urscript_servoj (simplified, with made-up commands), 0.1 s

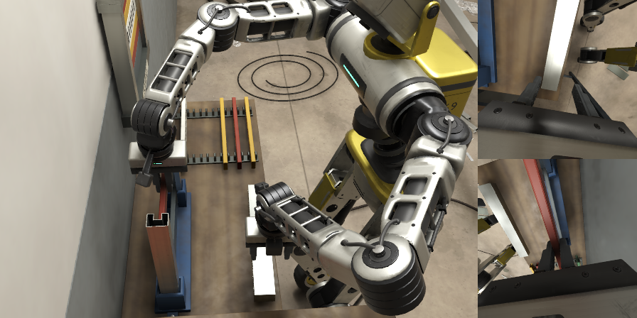R joints 97 -1 -102 57 -79 89 -22, 516 13 975, -2 -9 -100, 98 -20 0, 12. L joints 94 50 -120 126 79 -61 154, 320 161 857, -3 -12 -99, -97 23 0, 61. Torso joints 424. Base. Camera 548 744 1790, -18 -67 -72, -97 26 0
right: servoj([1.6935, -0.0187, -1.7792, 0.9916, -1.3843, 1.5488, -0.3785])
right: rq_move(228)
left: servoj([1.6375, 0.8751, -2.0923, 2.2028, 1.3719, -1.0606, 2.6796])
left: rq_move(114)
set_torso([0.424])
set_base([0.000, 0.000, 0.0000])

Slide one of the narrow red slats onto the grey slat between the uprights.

right: servoj([1.6090, -0.0268, -1.8190, 0.9809, -1.4309, 1.4694, -0.3749])
right: rq_move(255)
set_base([0.000, 0.000, 0.0003])
